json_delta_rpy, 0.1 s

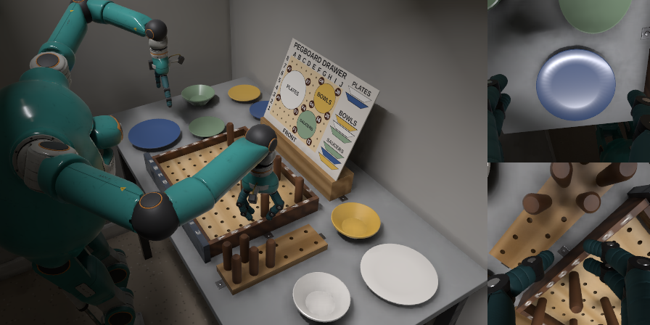R 489 -358 149, -1 0 -100, -85 52 1, 31, tips 0 -25 145, 12 24 147, -12 24 146. L 374 316 166, 0 0 -100, 0 -100 0, 126, tips 0 75 145, 12 -74 147, -12 -74 147. Base. Camera 199 -1130 974, 24 74 -62, 95 -32 -2

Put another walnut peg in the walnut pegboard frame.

{"right": {"position": {"x": 1.2, "y": -15.4, "z": -2.8}, "rotation": {"roll": 0.1, "pitch": 0.0, "yaw": -2.0}}}
